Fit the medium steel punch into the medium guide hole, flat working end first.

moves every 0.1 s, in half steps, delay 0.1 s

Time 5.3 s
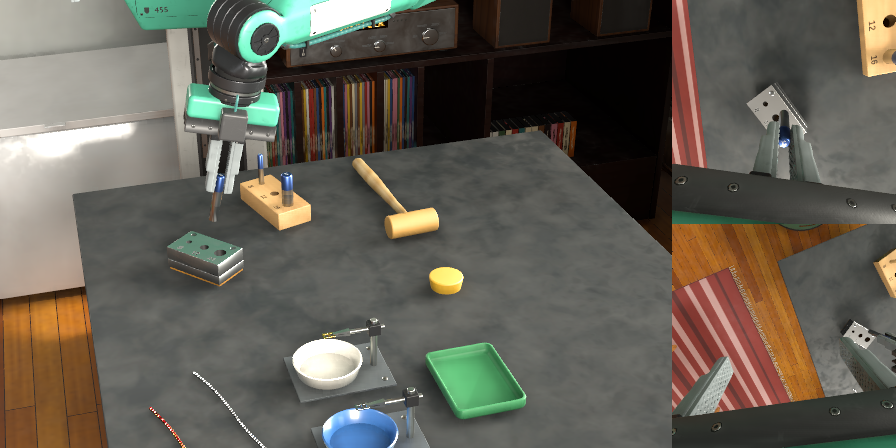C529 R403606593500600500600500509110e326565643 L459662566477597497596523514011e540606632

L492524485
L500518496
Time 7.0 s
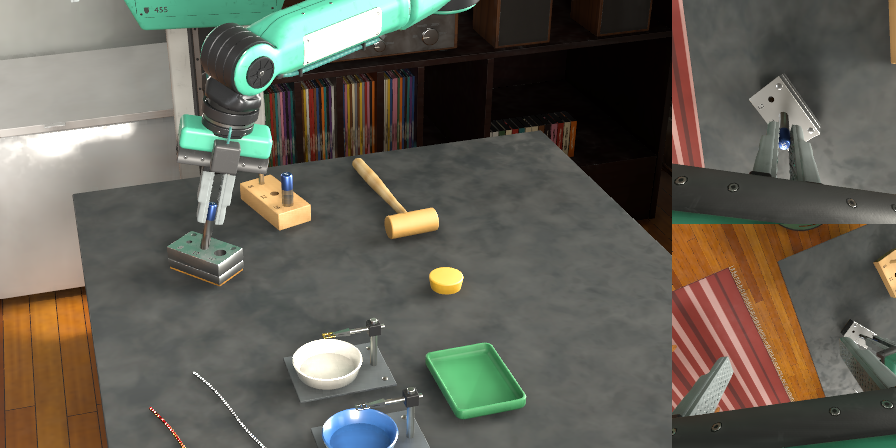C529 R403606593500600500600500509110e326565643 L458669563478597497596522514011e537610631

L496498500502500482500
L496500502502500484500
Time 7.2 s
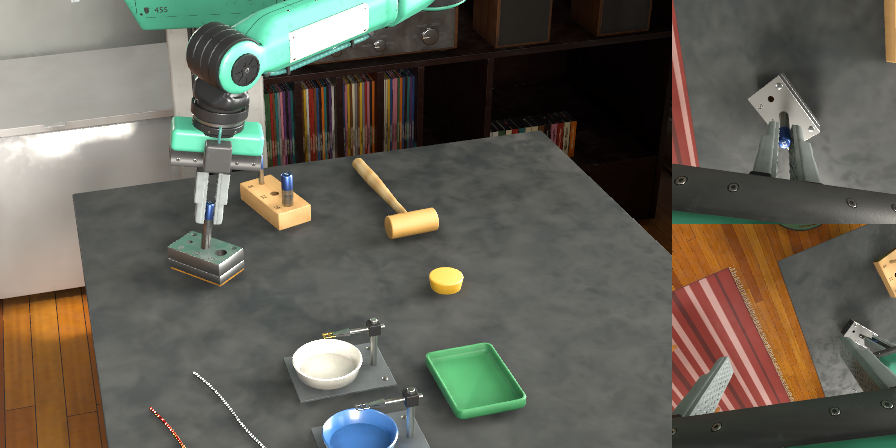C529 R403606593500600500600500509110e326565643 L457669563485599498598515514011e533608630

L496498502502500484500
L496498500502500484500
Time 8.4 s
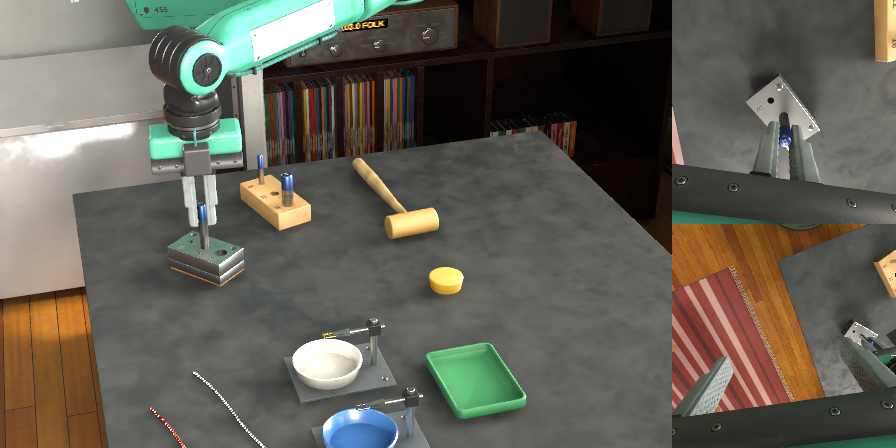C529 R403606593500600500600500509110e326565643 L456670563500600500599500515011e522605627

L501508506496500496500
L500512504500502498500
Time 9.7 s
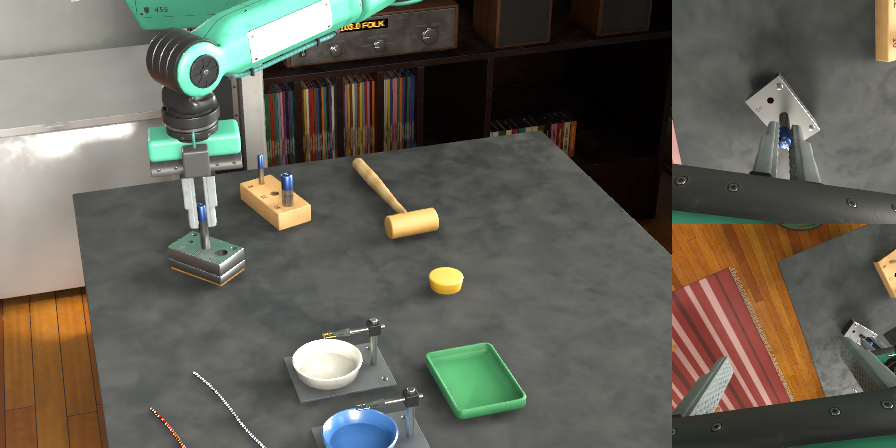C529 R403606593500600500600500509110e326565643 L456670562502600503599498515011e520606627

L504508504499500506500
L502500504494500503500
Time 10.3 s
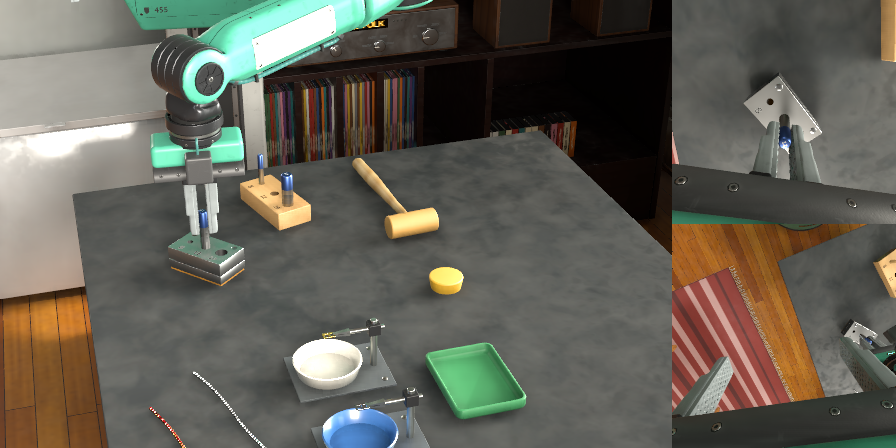C529 R403606593500600500600500509110e326565643 L456672562501600500599499515011e522607627

L500508502506500501500
L502508504502500504500
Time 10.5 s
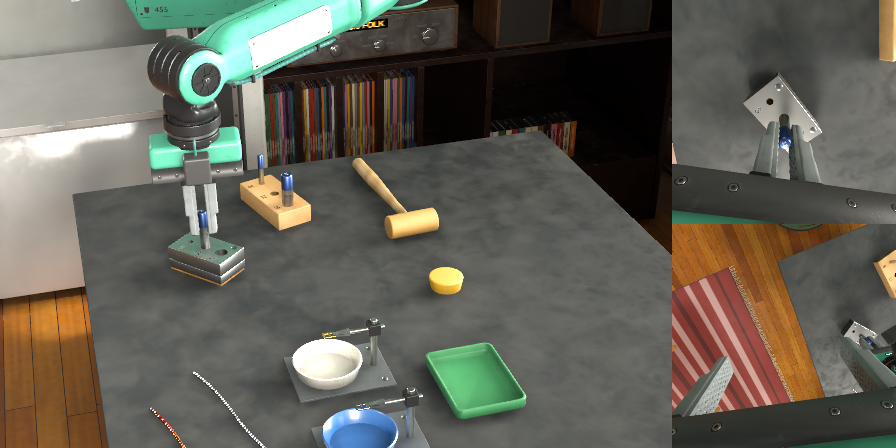C529 R403606593500600500600500509110e326565643 L456673562501600502599498515011e521607627

L502508504498500504500
L502506504496500502500
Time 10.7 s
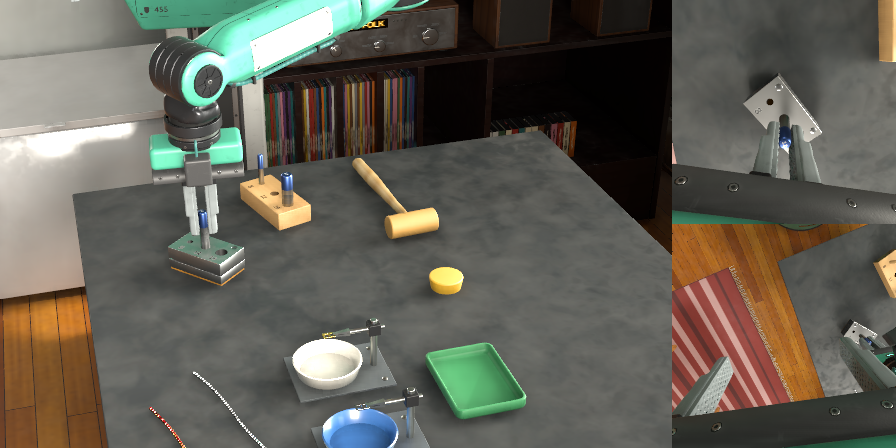C529 R403606593500600500600500509110e326565643 L456673562500600503599500515011e521607627

L500498504496500498500
L500500504
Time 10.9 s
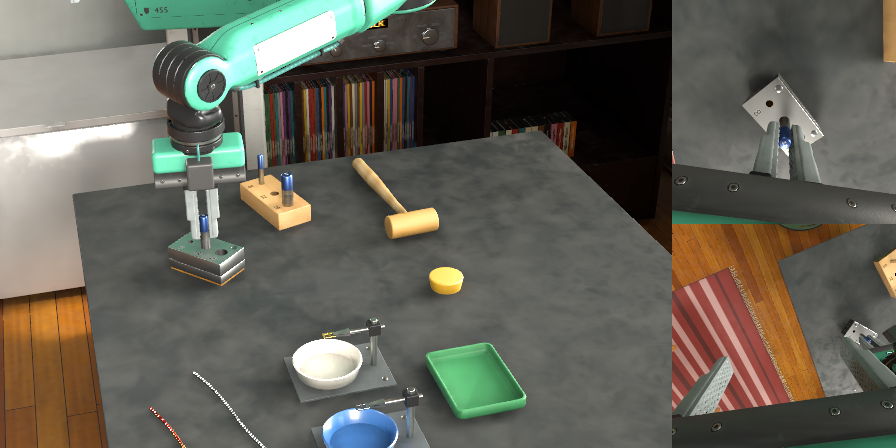C529 R403606593500600501600500509110e326565643 L456674562499600501599500515011e522608627

L500506504500500498500
L500510504502500500500
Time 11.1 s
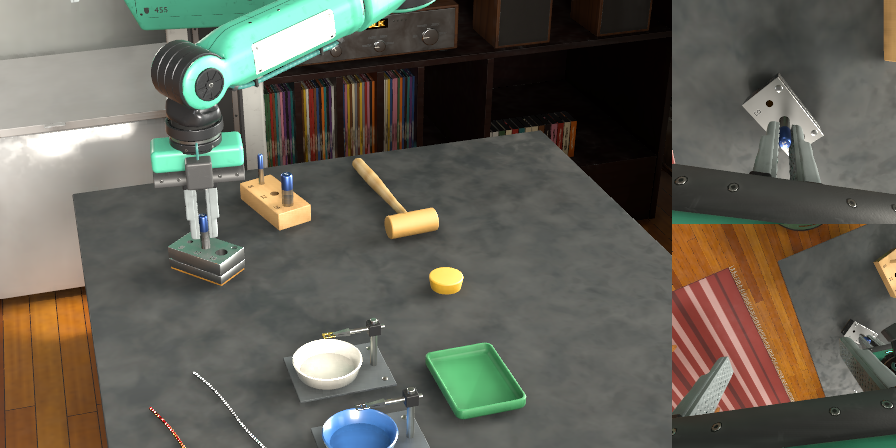C529 R403606593500600500600500509110e326565643 L456674562500600501599500515011e522608627

L500512504
L500510504
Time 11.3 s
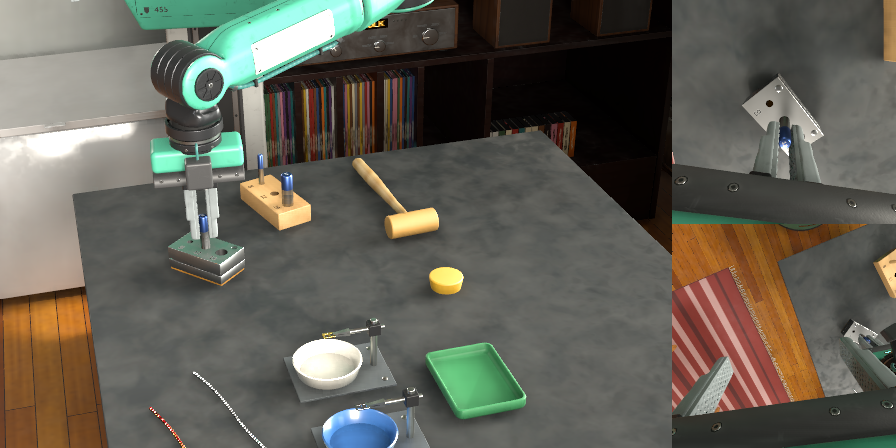C529 R403606593500600500600500509110e326565643 L456675562500600501599500515011e522608627

L500502504
L502506504
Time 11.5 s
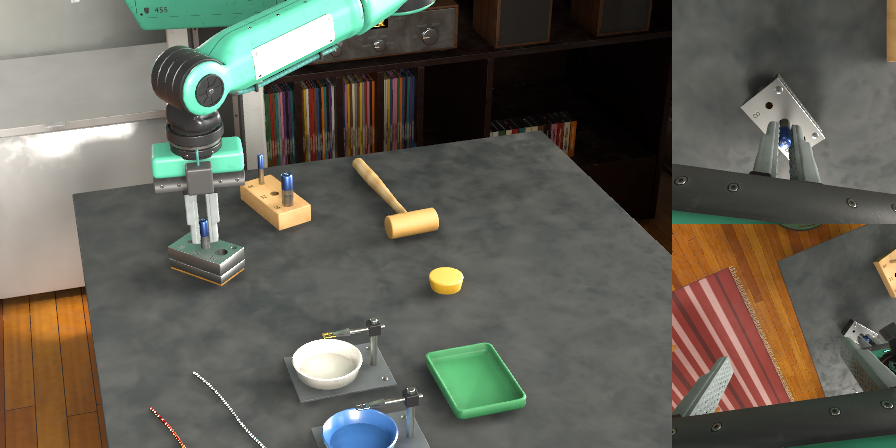C529 R403606593500600500600500509110e326565643 L456676562500600502599500515011e522609627

L502506504
L502506504
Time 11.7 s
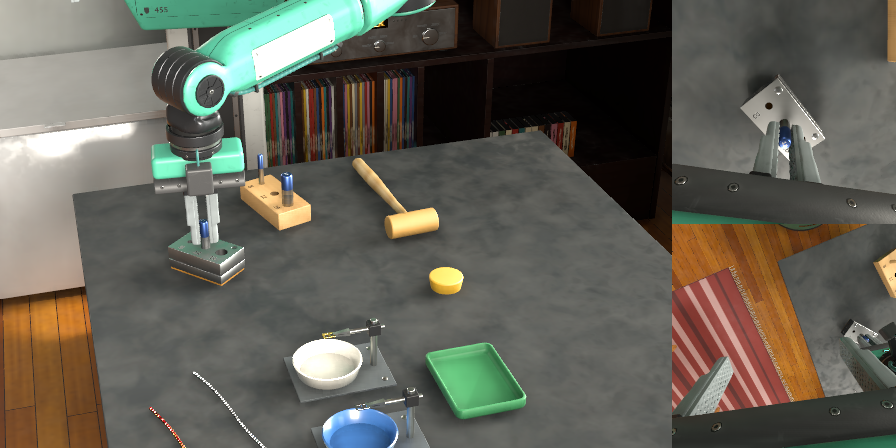C529 R403606593500600500600500509110e326565643 L456677562500600501599500515011e522609627

L500504504
L500504504
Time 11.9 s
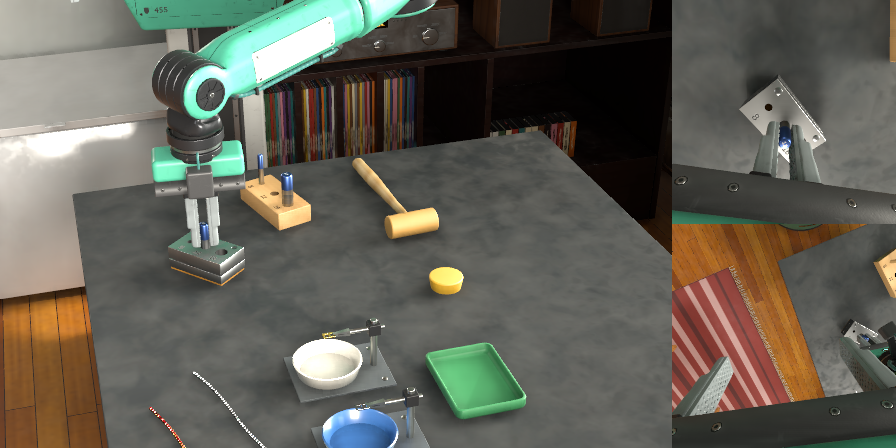C529 R403606593500600500600500509110e326565643 L456677562500600501599500515011e521609627

hold
hold
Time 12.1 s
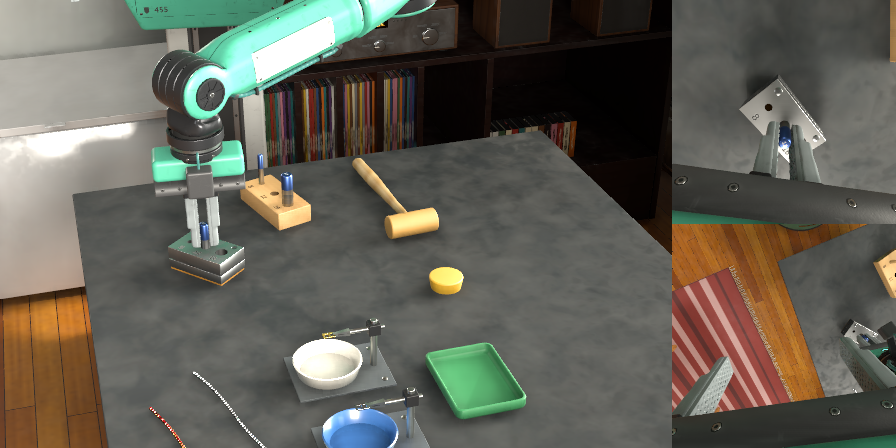C529 R403606593500600500600500509110e326565643 L456677562500600501599500515011e521609627

L502498502500500500519
hold
hold
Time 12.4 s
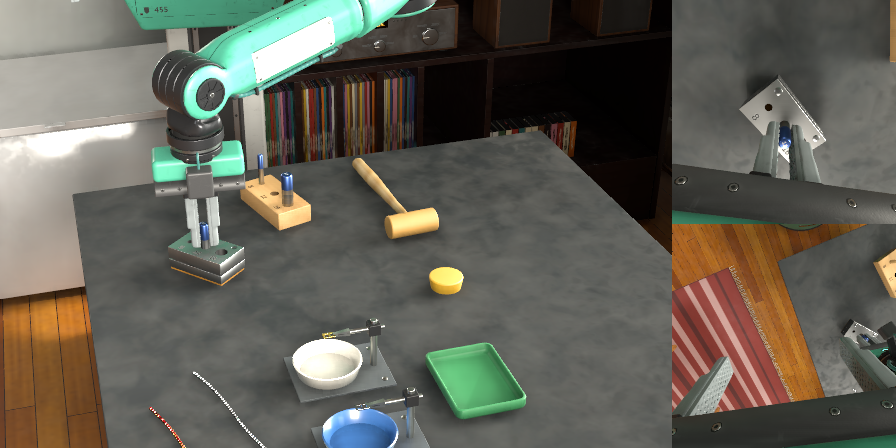C529 R403606593500600500600500509110e326565643 L456677562500600501599500515027e521609627

hold
L500488504
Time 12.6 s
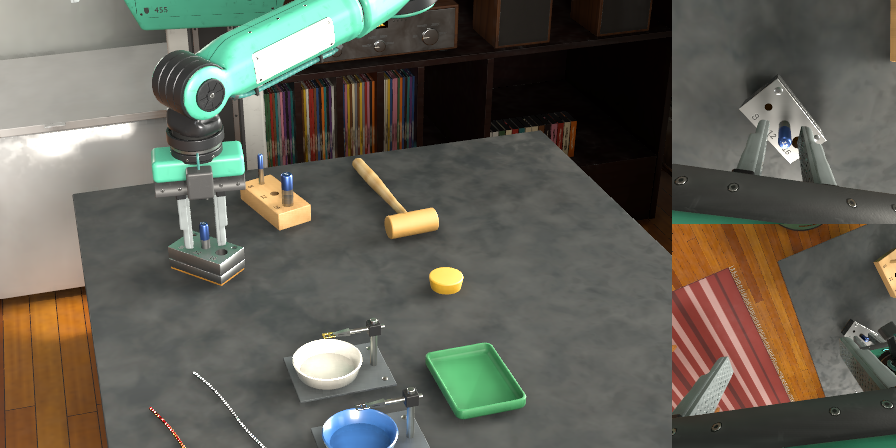C529 R403606593500600500600500509110e326565643 L456677562500600502599500515030e521609627

L500462504
L501434506
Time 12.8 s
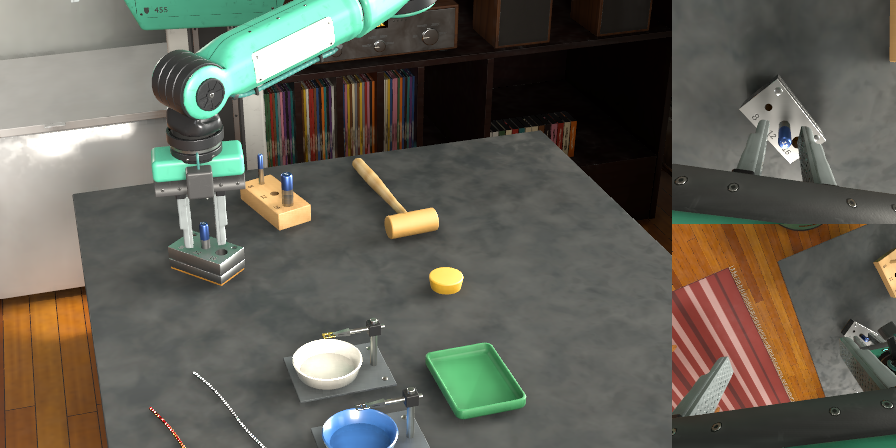C529 R403606593500600500600500509110e326565643 L456676562500600502599500515030e522608627

L499408514
L498400524
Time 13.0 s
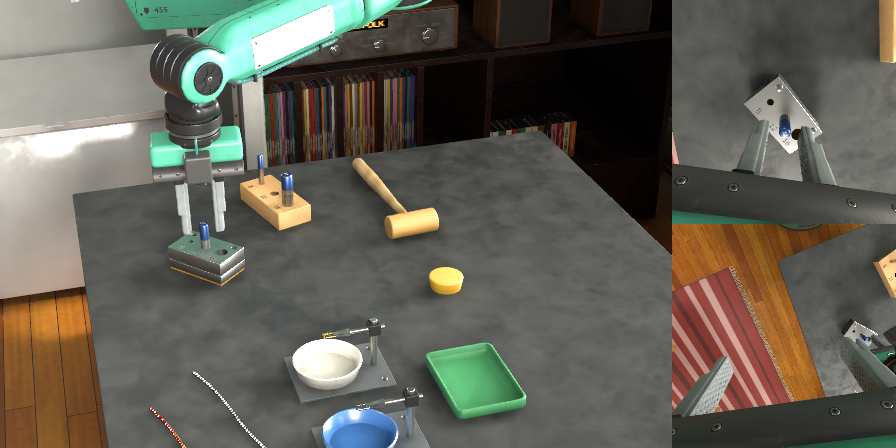C529 R403606593500600500600500509110e326565643 L456668563500600501599500516030e523603628

L497414530502502500500
L499440528
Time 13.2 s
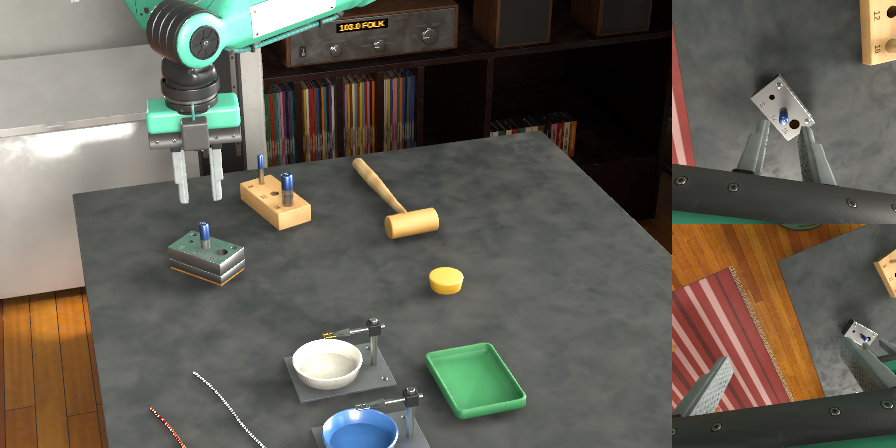C529 R403606593500600500600500509110e326565643 L455657566500600501599500515030e525598628

L500472516500500500500
L501492506
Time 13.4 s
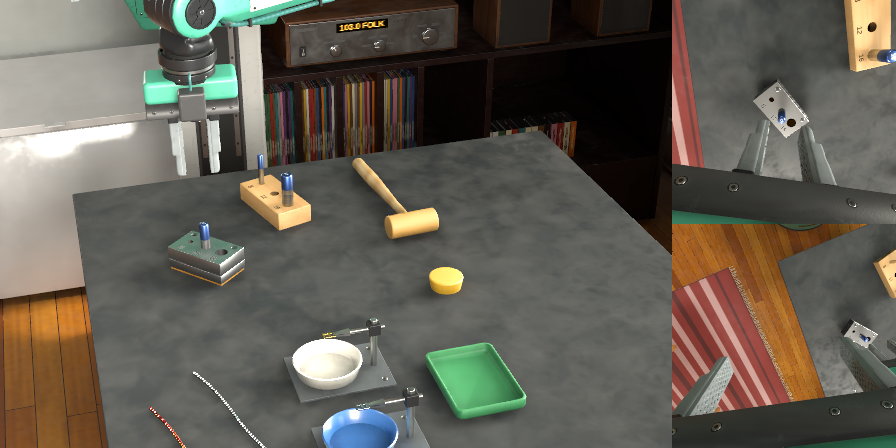C529 R403606593500600500600500509110e326565643 L455652568500600502599499515030e526596629

hold
hold
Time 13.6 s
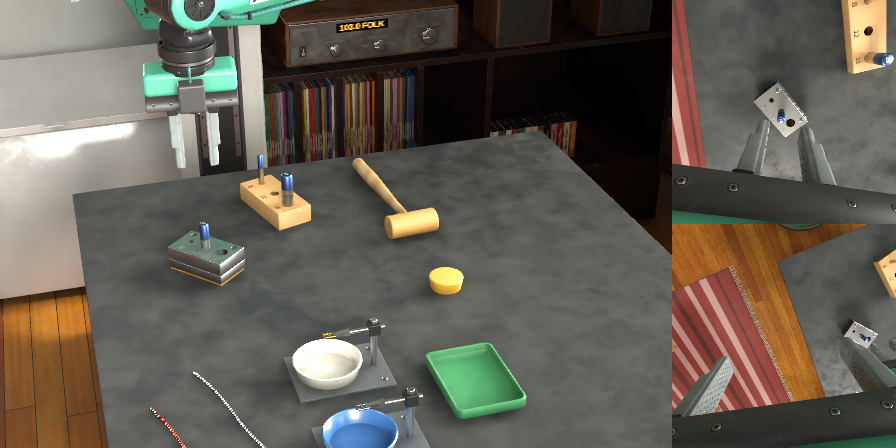C529 R403606593500600500600500509110e326565643 L455652568500600502599499515030e526596629

hold
hold
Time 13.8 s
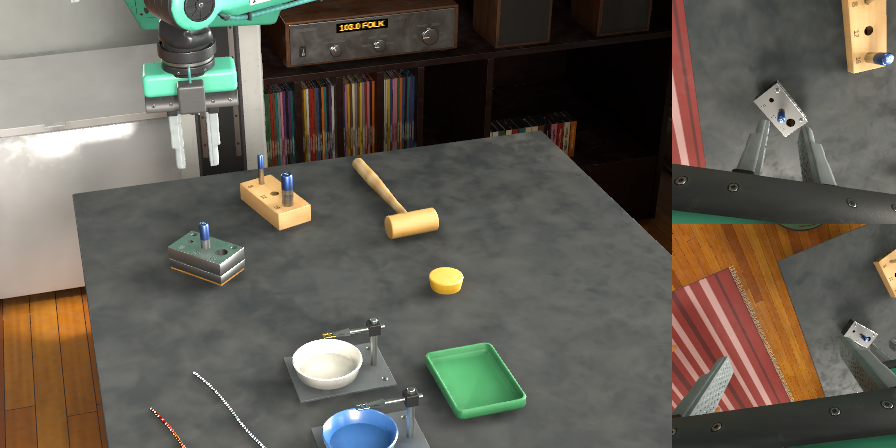C529 R403606593500600500600500509110e326565643 L455652568500600502599499515030e526596629

hold
hold
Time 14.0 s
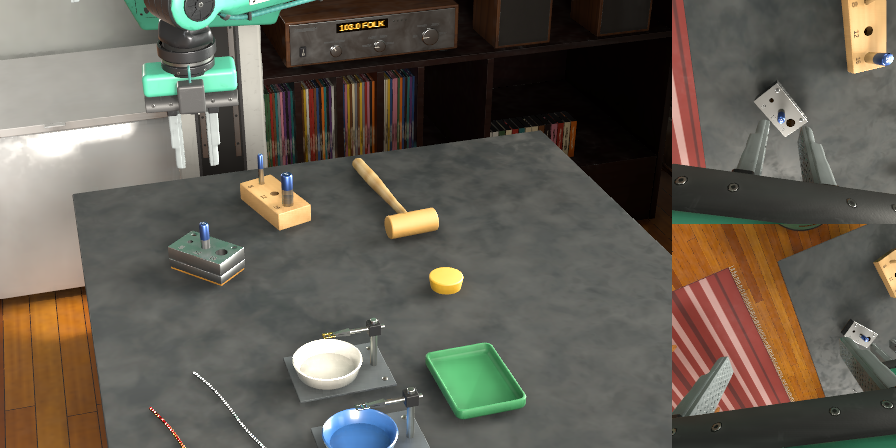C529 R403606593500600500600500509110e326565643 L455652568500600502599499515030e526596629

hold
hold
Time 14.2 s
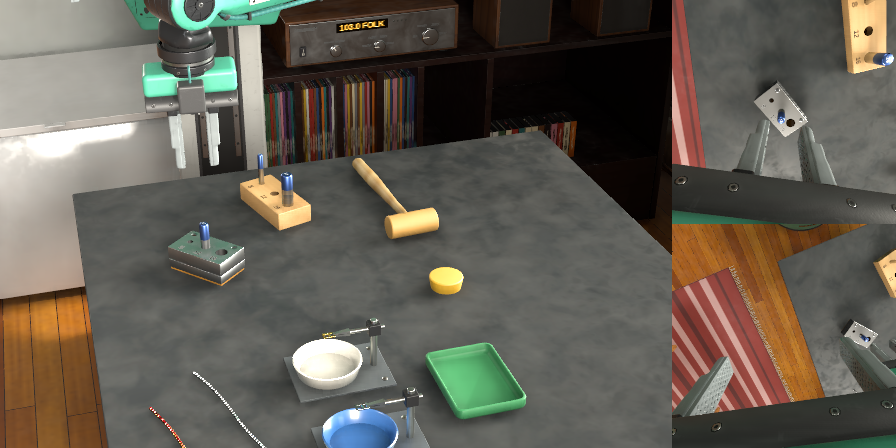C529 R403606593500600500600500509110e326565643 L455652568500600502599499515030e526596629

hold
hold
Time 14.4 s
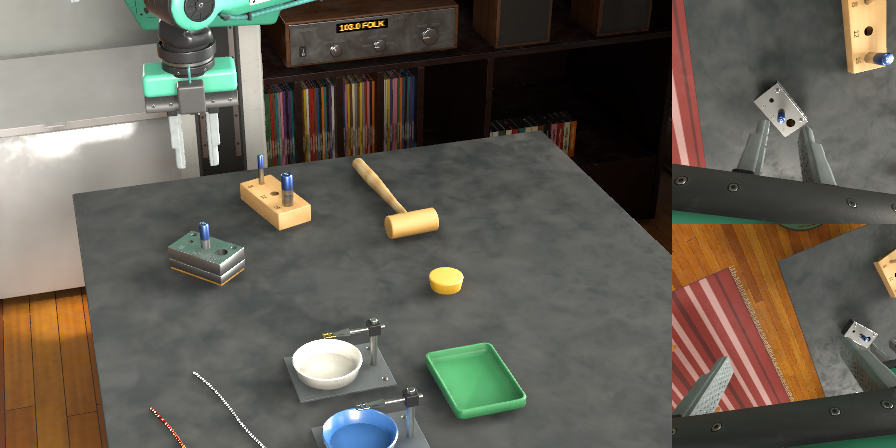C529 R403606593500600500600500509110e326565643 L455652568500600502599499515030e526596629

done
